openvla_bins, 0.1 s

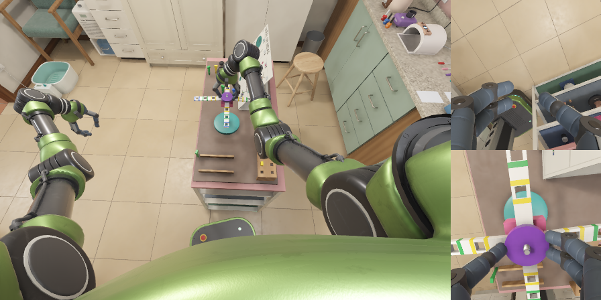R 7 -258 886, 1 43 90, 100 4 -3, 47, tips 0 -32 145, 12 32 147, -12 32 147. L -608 -98 854, 2 50 87, 56 -72 40, 31, tips 0 25 145, 12 -24 147, -12 -24 147. Base. Camera 934, 0 -44 -90

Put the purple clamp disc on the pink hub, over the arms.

128 126 124 128 128 128 101 128 127 128 128 129 128 128 129 128 128 128 128 128 128 128 63 128 128 128 128 128 128 128 128 128 128 128 128
